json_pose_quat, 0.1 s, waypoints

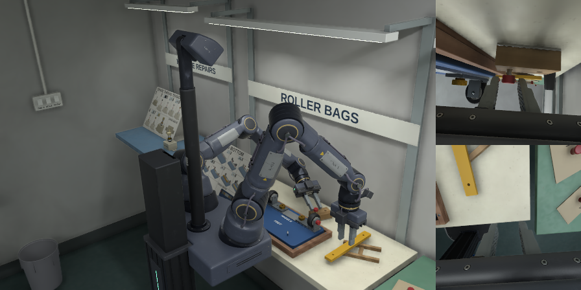R 293 -421 182, 0 0 -100, 0 -100 0, 32. L 519 -80 58, -28 -82 -50, 95 -32 0, 29. Base. Camera -690 -1156 1030, 51 77 -38, 82 -57 -6
{"right": {"position": [0.293, -0.421, 0.182], "rotation": [0.001, 1.000, -0.002, -0.002], "gripper": 0.032}, "left": {"position": [0.519, -0.080, 0.058], "rotation": [0.292, 0.701, 0.506, -0.408], "gripper": 0.029}, "base": [0.000, 0.000, 0.000]}

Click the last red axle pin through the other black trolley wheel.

{"right": {"position": [0.292, -0.421, 0.182], "rotation": [-0.002, 1.000, 0.000, 0.001]}, "left": {"position": [0.519, -0.080, 0.059], "rotation": [0.292, 0.705, 0.503, -0.406], "gripper": 0.009}}
